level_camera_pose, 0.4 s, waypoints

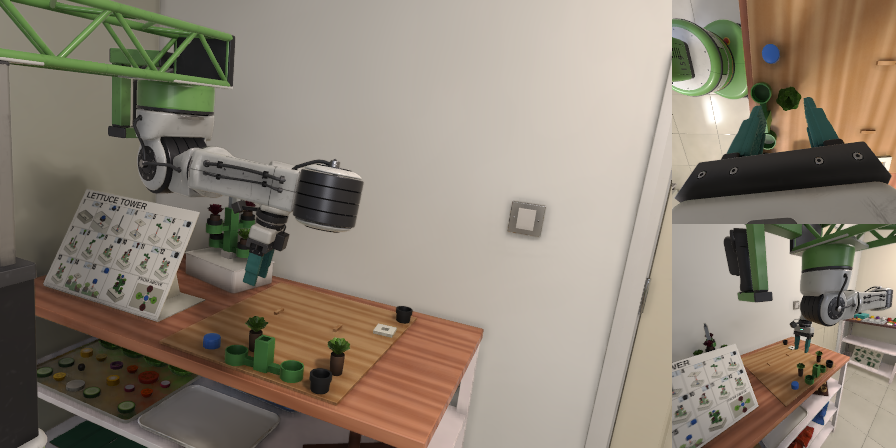R -144 379 1122, -19 98 6, 26 -1 97, 50. Base. Camera 570, 2 21 98, 100 -10 0
R464595531481598506526499597050 B500500500

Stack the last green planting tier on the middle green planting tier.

R474614510476596510537500593050
